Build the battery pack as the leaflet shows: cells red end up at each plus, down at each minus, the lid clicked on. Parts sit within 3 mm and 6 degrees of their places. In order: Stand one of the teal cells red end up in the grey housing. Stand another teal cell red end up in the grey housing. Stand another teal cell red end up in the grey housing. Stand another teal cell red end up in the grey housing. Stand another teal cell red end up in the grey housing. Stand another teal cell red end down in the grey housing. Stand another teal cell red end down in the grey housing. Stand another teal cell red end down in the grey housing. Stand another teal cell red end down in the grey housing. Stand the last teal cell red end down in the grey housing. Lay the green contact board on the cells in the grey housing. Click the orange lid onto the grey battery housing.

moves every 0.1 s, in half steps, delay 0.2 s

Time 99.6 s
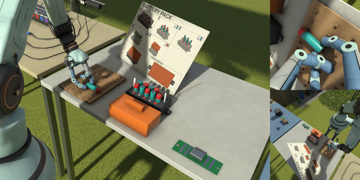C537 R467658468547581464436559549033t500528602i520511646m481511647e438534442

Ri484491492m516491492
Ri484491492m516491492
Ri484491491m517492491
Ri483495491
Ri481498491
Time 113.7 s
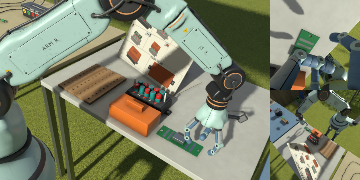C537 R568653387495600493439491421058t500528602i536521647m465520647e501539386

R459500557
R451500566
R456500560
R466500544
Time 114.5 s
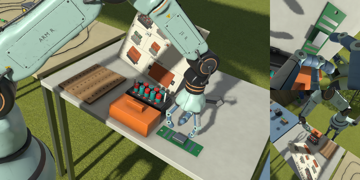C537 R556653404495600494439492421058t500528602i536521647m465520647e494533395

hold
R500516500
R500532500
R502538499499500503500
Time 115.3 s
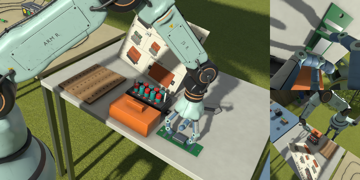C537 R556661404494600493440491421058t500528602i536521647m465520647e498539396

R500502500
hold
hold
R500500500i492495500m509495500
Ri493496503m507496503
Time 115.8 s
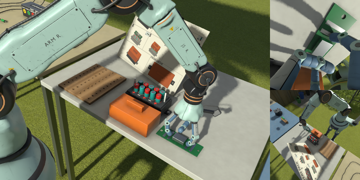C537 R556662404494600493439491421058t500528602i536521647m465520647e498539396

Ri490494501m510494501
Ri489494499m511494499
Ri486492497m514492497
Ri485492496m515492495
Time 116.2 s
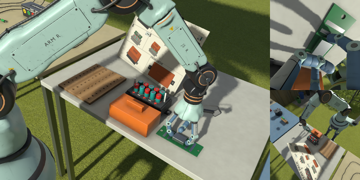C537 R556662404494600493439491421047t500528602i530517649m472516649e498539396

Ri484494495m515494495
Ri484496496m515497496
Ri485498496m515499496
hold
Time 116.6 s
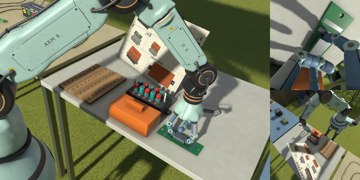C537 R556662404494600493439491421042t500528602i528512648m473510648e498539396

hold
R500474500
R500440500
R498406501
R496386501
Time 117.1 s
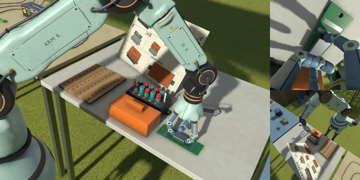C537 R556660404494600493439491421043t500528602i528512648m473511648e497538396

R494378502500500500500
R493376504
R488376508
R481380512
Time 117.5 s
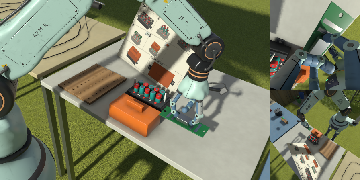C537 R555633404495600493439492421043t500528602i528512648m473511648e485523392

R469384520
R453396531
R432428551
R417466568
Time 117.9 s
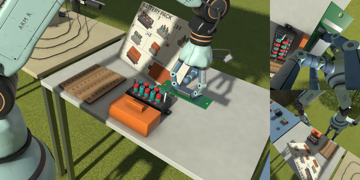C537 R551610407495600493439492421043t500528602i528512648m473511648e476516391

R423488589
R441498605
R465508616
R485520618
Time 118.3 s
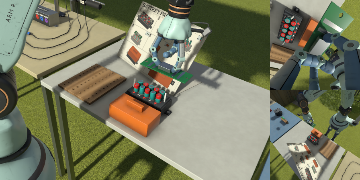C537 R535600421495600493439491421043t500528602i528512648m473511648e463510393

R496554600
R501588575
R502610547
R503616524
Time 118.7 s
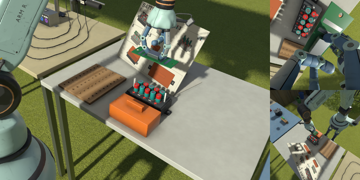C537 R530608447494600492439490421042t500528602i528512648m473511648e468517406

R501600510
R501574504
R500540500
hold
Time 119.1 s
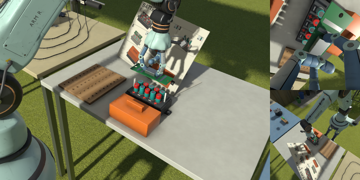C537 R530631453494600493439490421043t500528602i528512648m473511648e475525412

hold
hold
hold
hold
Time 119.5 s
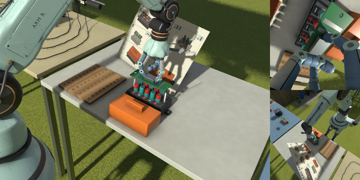C537 R530634453494600493439491421043t500528602i528512648m473511648e475525412

R502514499
R502526499
R502526499501502502500
R500520500
R500516500500500500500
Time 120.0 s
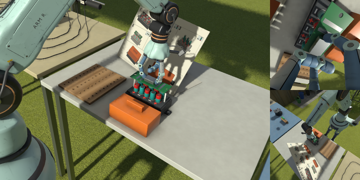C537 R531637453494600493439491421043t500528602i528512648m473511648e477527413

R500512500
R500512500
R500514500
R500512500
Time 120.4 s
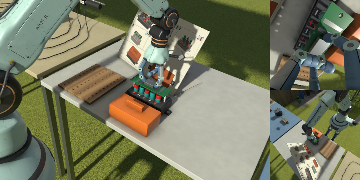C537 R531641452494600493439491421043t500528602i528512648m473511648e478528414

R500508500
hold
hold
hold
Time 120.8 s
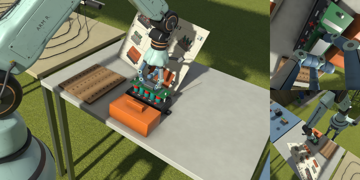C537 R531643452494600493439491421043t500528602i528512648m473511648e478529415

Ri508505500m489506500
Ri512507500
Rm489506499
Ri506504499m494505499
Ri498501499m501502499
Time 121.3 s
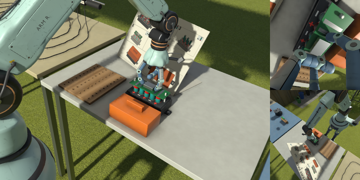C537 R531643452494600493439491421056t500528602i536517648m464516648e478529415

Ri495500499m504501499
Rm505500499
Ri497500499
hold
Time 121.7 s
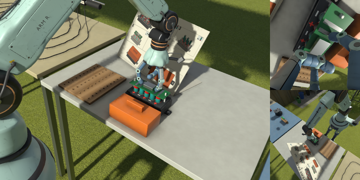C537 R531643452494600493439491421055t500528602i534518647m466518647e478529415

hold
hold
R497474497t500489517i493497500m507497500
R493450492500494500500t500456539i499500500m502500500
R481448472502468499500t500438541i499500500m501500500
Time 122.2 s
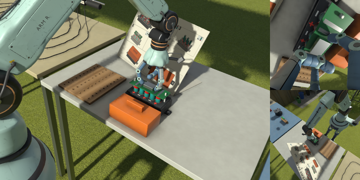C537 R530642452494600493439491421053t500528603i533518646m467518647e478529415

R470462457501440497500
R465474455503426497500t500472509
R468486458504422499500t500491501
R471494461504420501500
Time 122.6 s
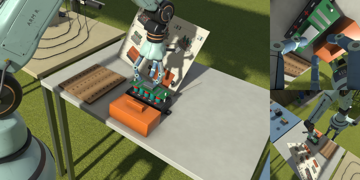C537 R525632445498600494473493404053t500468646i531518647m469518647e469518407

R472496463504420501500t500498500
R471496461504420501500t500498501
R472498458503420501500
R470502459503422501500
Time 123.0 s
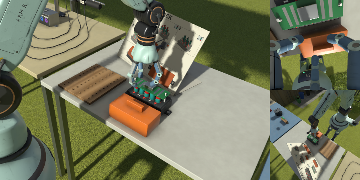C537 R518631436501600497532497405055t500465646i531518647m469518647e463512401

R470508459503428501500
R477520465503446501500
R485528478501466502500
R493522490499484503500
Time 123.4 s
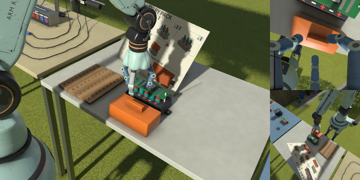C537 R512633428501600500575499433056t500464647i531518647m469518647e459509396

hold
R500500500500500500500
hold
R499502498
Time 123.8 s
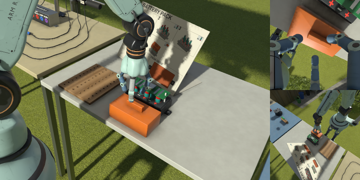C537 R511636426500600500579500439056t500464647i531518647m469518647e460509397

R488516489
R479528479
R484520484502500499500
hold
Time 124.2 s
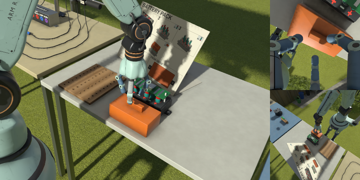C537 R509639424500600500579500439056t500464647i531518647m469518647e460509397

hold
hold
R509502508498498501500
R515504514
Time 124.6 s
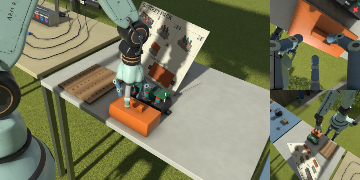C537 R508640423500600501579500439056t500464647i531518647m469518647e460509396

R512504511
R506506505
R500520500
R500534500
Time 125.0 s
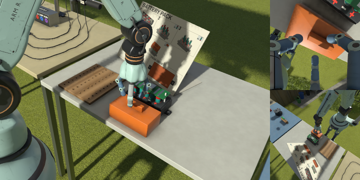C537 R511640425500600500580500440056t500464647i531518647m469518647e462511398

R500534500
R500524500
R500512500
hold
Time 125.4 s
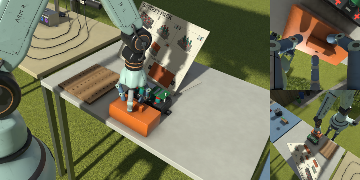C537 R511647425500600500580500440056t500464647i531518647m469518647e466514401

R500500500
hold
Rt500510500i491495500m508495500
Ri493496502m507496502
Ri484491494m516490494
Ri484491493m516491493
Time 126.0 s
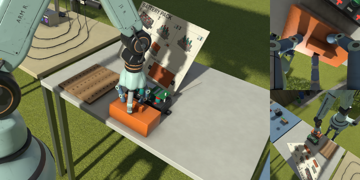C537 R511647425500600500580500440053t500465647i530517647m470517647e466514401

Ri484491493m516491493
Ri485491491m515492491
Rt500501499i485492490m515492490
Ri485493491
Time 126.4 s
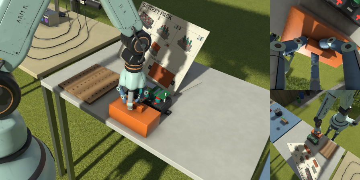C537 R511648425500600500580500440023t500473647i514508642m486507642e466514401

Rt500503498i486495492m514495492
Rt500506498
Rt500508498m514497493
Rt500510498
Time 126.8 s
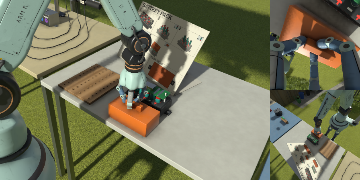C537 R511647425500600500580500440022t500471647i513505641m487504640e466514401

hold
R500494500
R500474500t500501500
R501450502
R506422511t500501499
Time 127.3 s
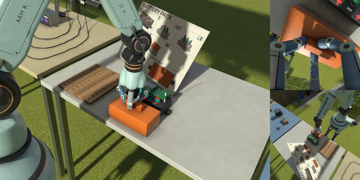C537 R511645425500600500580500440021t500473647i513506641m487506641e465513400

R512402526t500503498
R526404549t500505497
R536420568t500507497
R545434582
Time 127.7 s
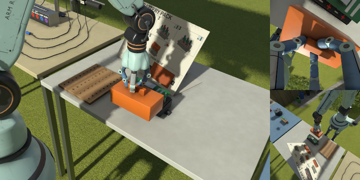C537 R514626431500600500580500440022t500472647i514505641m487505641e457508396

R545452582
R534484563t500502501
R521510540t500504501
R510512520t500505501
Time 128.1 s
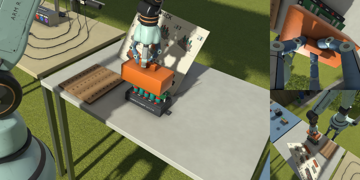C537 R523616447500600499580500440022t500472646i514505641m487505641e461512402

Rt500507499
Rt500508498
Rt500509496
hold
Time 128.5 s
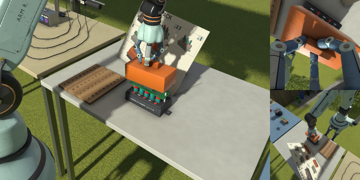C537 R524618450500600500580500440021t500473648i514505641m487505641e463514404

hold
R509512508504502505500
R515524514507502508500
R512530511504500507500
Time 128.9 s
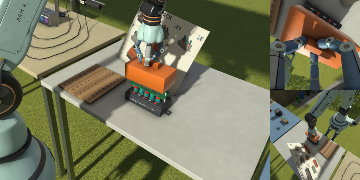C537 R524618450500600500580501439021t500473647i514506641m487506641e463513403

R504530505
R498536501
R498542501
R500542500
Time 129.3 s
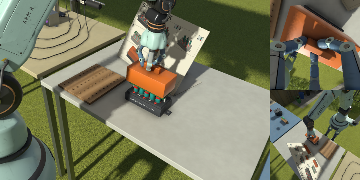C537 R526626452495600503579505439021t500473647i514506641m487506641e469518407

R500540500
R500532500
R500524500
R500518500
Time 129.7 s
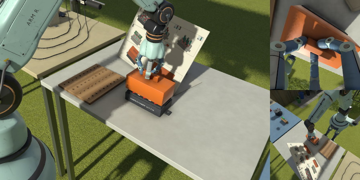C537 R526635452495600503579505439021t500473647i514506641m487506641e472521409

R500512500
R500506500
R500502500
hold
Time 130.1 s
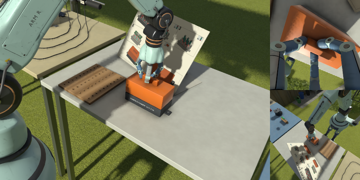C537 R526638452495600503579505439021t500473647i514506641m487506641e473522410

hold
R500506500
R500512500
R500516500t500500499
R500520500
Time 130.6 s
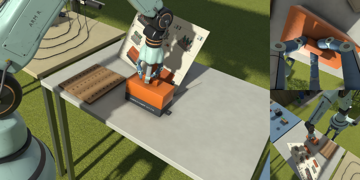C537 R526638452496600503579505439021t500473647i513506641m487506641e473522410

R500522500
Rt500503499
R498520501t500504500
Rt500506500
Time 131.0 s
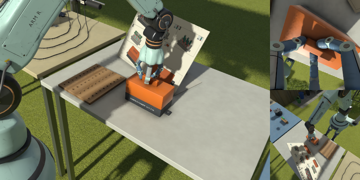C537 R526639452496600504579506439022t500472646i514504640m487504640e474523410

hold
hold
R498512501
R498506501
R498500501
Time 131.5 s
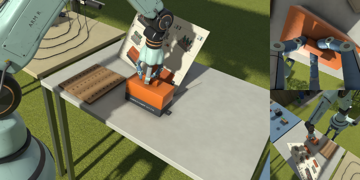C537 R526639452495600504579506439021t500473647i514505640m487505640e474523410

R498498501
R500498500t500501499
Rt500502498
Rt500503497
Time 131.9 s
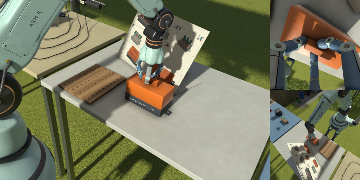C537 R526638452495600503579506439022t500473647i514505641m487505641e473522410

Rt500505497
R498498501t500506497
Rt500508498
R500496500
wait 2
Rt500488500i503502498m497502498
Rt500483499i507505498m493505498
hold
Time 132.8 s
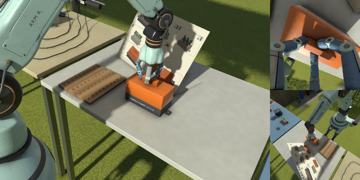C537 R526638452495600503579505439022t500473646i514506641m487506641e473522410

Ri507505499m493505498
R500502500t500500501i508505504m491506504
Rt500503501i502502504m497503504
Rt500504501i499500503m502500503
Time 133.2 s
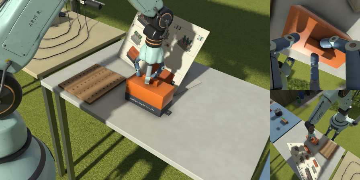C537 R526638452496600503579505439042t500457645i520510639m481510639e473522410

Ri498500503m503499503
Ri499501503m501499503
Ri501501503m499501503
Rm499501503
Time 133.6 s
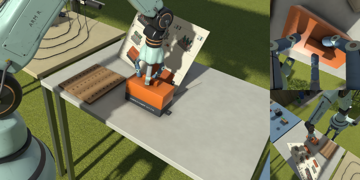C537 R526638452495600503579505439044t500460647i522512644m479512643e473522410

Ri500500501
R500496500t500499500i512507501m488507501
R498476501t500494500i516510500m483510500
R498454501i515509500
R499434498m491505500
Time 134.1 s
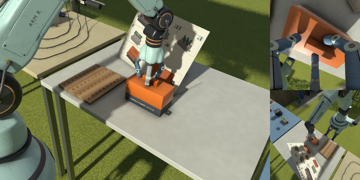C537 R526636452495600503579505439058t500459647i531518647m470518647e472521409

R499424498
R500418500
R500422500
R500430500
